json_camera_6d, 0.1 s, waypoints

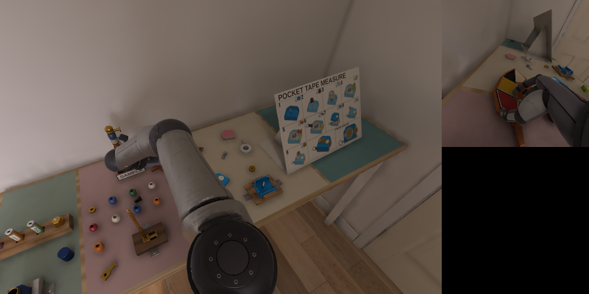R -221 42 837, 1 17 99, 99 -16 2, 25, tips 13 14 104, 13 66 105, 5 38 53, -8 36 47. Base. Head -79 46. Camera 655, 0 -70 -72
{"arm": {"position": [-0.221, 0.042, 0.837], "rotation": [-0.161, -0.973, 0.166, 0.987, -0.161, 0.017], "gripper": 0.025, "thumb": [0.013, 0.014, 0.104], "index": [0.013, 0.066, 0.105], "middle": [0.005, 0.038, 0.053], "ring": [-0.008, 0.036, 0.047]}, "base": [0.000, 0.000, 0.000], "head": [-1.371, 0.798]}

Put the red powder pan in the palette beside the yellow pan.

{"arm": {"position": [-0.221, 0.038, 0.826], "rotation": [-0.161, -0.973, 0.166, 0.987, -0.160, 0.018], "gripper": 0.024, "thumb": [0.013, 0.015, 0.104], "index": [0.013, 0.066, 0.105], "middle": [0.005, 0.038, 0.053], "ring": [-0.008, 0.035, 0.047]}, "base": [0.000, 0.000, 0.000], "head": [-1.367, 0.798]}
